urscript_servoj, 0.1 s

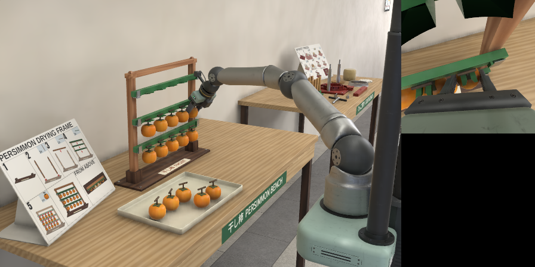R joints 46 65 52 47 -48 43 3, 799 -357 207, 63 -14 -76, -21 -98 0, 51. Torso joints 503. Base. Camera -226 1328 714, 48 -83 -29, -86 -50 0
servoj([0.8036, 1.1347, 0.9150, 0.8186, -0.8402, 0.7498, 0.0486])
rq_move(136)
set_torso([0.503])
set_base([0.000, 0.000, 0.0000])

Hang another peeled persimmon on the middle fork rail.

rq_move(110)
